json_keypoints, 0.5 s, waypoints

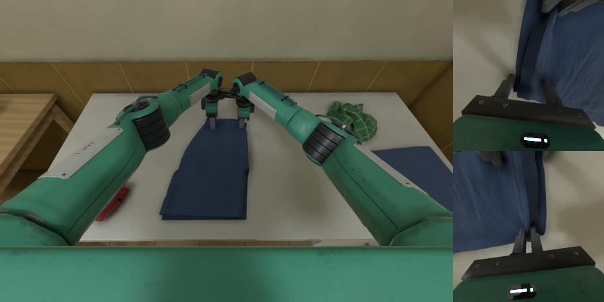R 749 -68 818, 0 0 -100, 100 0 0, 11. L 763 60 815, -8 0 -100, -100 1 8, 62. Base. Head 0 54. Camera 129 0 1476, 58 0 -82, 0 -100 0
{"right": {"points": [748.2, -68.7, 937.8, 733.4, -68.2, 817.7, 764.2, -68.1, 817.8]}, "left": {"points": [773.1, 60.3, 934.9, 722.6, 60.4, 818.6, 804.4, 59.9, 812.0]}, "base": [0.0, 0.0, 0.000], "head": [0.000, 0.950]}

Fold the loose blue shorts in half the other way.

{"right": {"points": [747.5, -69.2, 935.5, 733.9, -68.5, 815.5, 762.1, -68.6, 815.6]}, "left": {"points": [770.0, 60.4, 931.7, 718.1, 60.4, 816.9, 794.2, 60.3, 808.1]}, "base": [0.0, 0.1, 0.000], "head": [-0.016, 0.951]}
